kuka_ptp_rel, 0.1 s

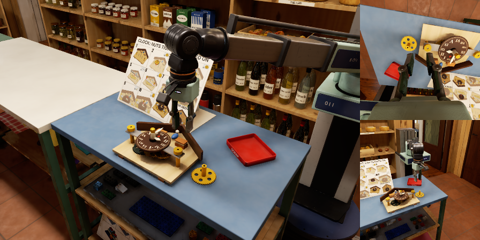R joints 24 102 179 179 0 -102 -35, 779 -327 199, 0 1 -100, 18 -98 -1, 28. Torso joints 584. Base. Camera 1303 66 621, -67 -52 -53, -61 79 0

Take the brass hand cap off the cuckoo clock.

PTP_REL {A1 1.50, A2 -0.21, A3 2.7, A4 2.6, A5 0.02, A6 0.33, A7 -2.24}
